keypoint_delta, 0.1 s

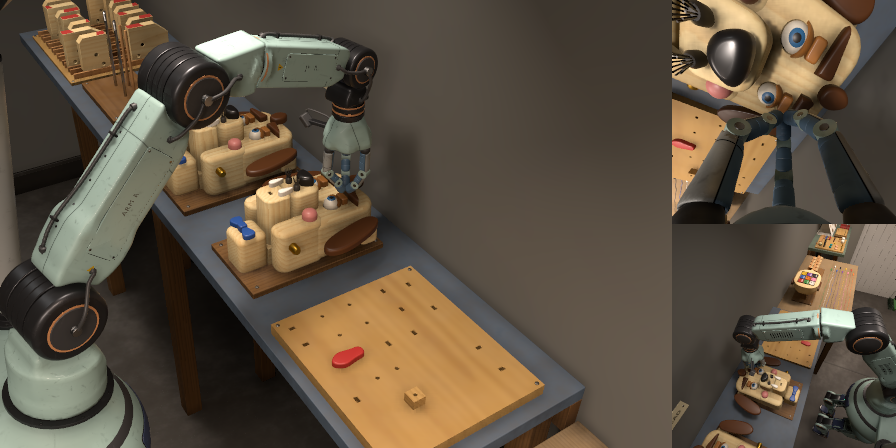R 33 825 1250, 0 100 0, 86 0 50, 0, tips 0 -9 148, 7 3 148, -6 3 148. Base. Camera 957, 1 59 80, 100 -2 0

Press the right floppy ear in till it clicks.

R518503486481499495518499505t500527482i470484473m530483472 B500500500
